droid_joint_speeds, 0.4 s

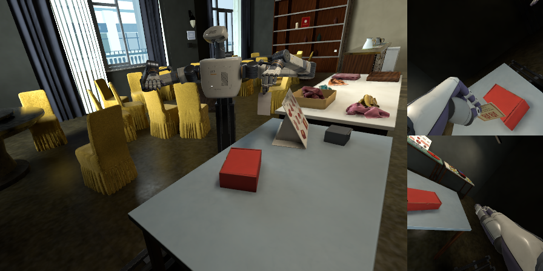R joints 50 74 -27 121 77 -62 18, 528 -289 357, 31 14 -94, 85 39 34, 30, tips 56 104 74, 27 143 97, 4 153 102, -17 145 98, -40 123 85. L joints 71 80 -51 121 81 -54 19, 527 291 358, 31 -14 -94, -85 40 -34, 0, tips 15 -40 123, 17 -49 125, 6 -45 63, -10 -43 56, -22 -41 51. Torso joints 693. Base. Camera 1603 239 597, -89 -23 -40, -22 97 -8

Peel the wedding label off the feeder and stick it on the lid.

[0.00, 0.01, 0.00, 0.01, 0.00, 0.00, 0.00, 0.69, 0.000, 0.000, 0.000, 0.000, 0.000, 0.000, 0.000, 0.000, 0.000, 0.000, 0.000, 0.000, 0.000, 0.000, 0.000, 0.00, 0.01, 0.00, 0.00, 0.00, 0.00, 0.00, 1.00, 0.000, 0.000, 0.000, 0.000, 0.002, -0.002, 0.000, 0.000, 0.000, 0.000, 0.000, 0.000, 0.000, 0.000, 0.000, 0.000, 0.121, -0.068, 0.275]
